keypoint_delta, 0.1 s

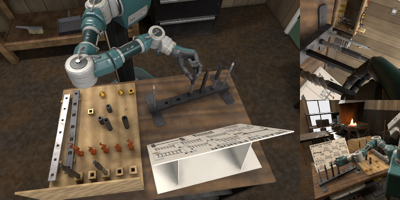R 155 655 520, 30 40 -86, 94 3 34, 7, tips 15 36 126, 21 58 126, 3 57 126, -10 40 66, -21 39 59. Base. Camera 823, -3 85 53, 100 4 0

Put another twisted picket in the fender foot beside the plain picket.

R500508499506499502494499497t500520493i499491497m501492496r500500500l499500500
